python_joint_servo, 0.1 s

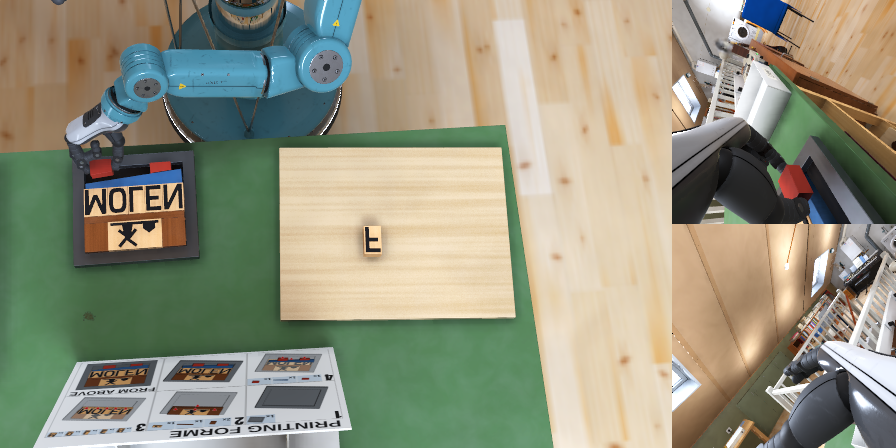R joints 68 3 -33 118 -1 -86 121, 550 -9 529, 63 77 1, 77 -64 1, 96, tips 15 -12 123, 21 106 124, 4 106 125. L joints 48 12 -54 90 21 -67 -8, 556 13 57, 36 23 -91, -55 84 -1, 19, tips 16 -23 124, 15 -68 125, 6 -45 63. Torso joints 351. Base. Camera 906 518 1492, -29 -7 -96, -42 91 6
right.servo_j([1.194, 0.056, -0.582, 2.056, -0.014, -1.493, 2.107])
right.gripper.move(0.096)
right.move_thumb(0.015, -0.012, 0.123)
right.move_index(0.021, 0.106, 0.124)
right.move_middle(0.004, 0.106, 0.125)
left.servo_j([0.844, 0.203, -0.942, 1.568, 0.364, -1.174, -0.144])
left.gripper.move(0.019)
left.move_thumb(0.016, -0.023, 0.124)
left.move_index(0.015, -0.068, 0.125)
left.move_middle(0.006, -0.045, 0.063)
torso.move(0.351)
base.move(0.000, 0.000, 0.000)

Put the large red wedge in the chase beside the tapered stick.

left.servo_j([0.830, 0.207, -0.955, 1.556, 0.368, -1.147, -0.164])
left.gripper.move(0.004)
left.move_thumb(0.015, -0.036, 0.122)
left.move_index(0.017, -0.055, 0.122)
